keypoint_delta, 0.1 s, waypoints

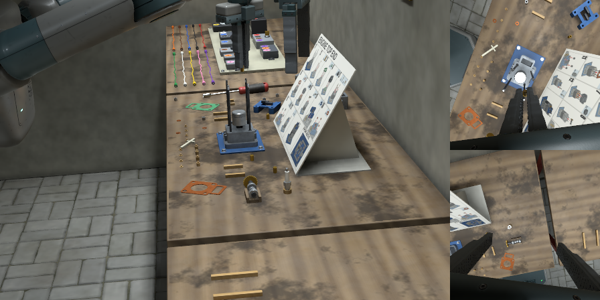R 133 387 1516, 0 100 0, -28 0 -96, 128. L 18 498 1943, -1 100 1, 79 0 62, 9. Base. Camera 734, -2 36 93, 100 6 0

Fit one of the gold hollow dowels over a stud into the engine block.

R500500500500499501500499501 L511514474493501497510501502 B500500500
